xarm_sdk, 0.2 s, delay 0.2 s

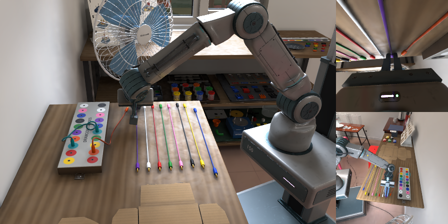R 549 -259 16, -24 -66 -71, 94 -34 0, 8. Camera 869 646 545, -38 -78 -50, -90 43 2
arm.set_servo_cartesian([549.1, -259.0, 15.5, 179.9, 44.9, 70.2])
arm.set_gripper_position(64)

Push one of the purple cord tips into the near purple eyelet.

arm.set_servo_cartesian([551.7, -257.6, 28.2, 178.1, 43.1, 67.4])
arm.set_gripper_position(3)
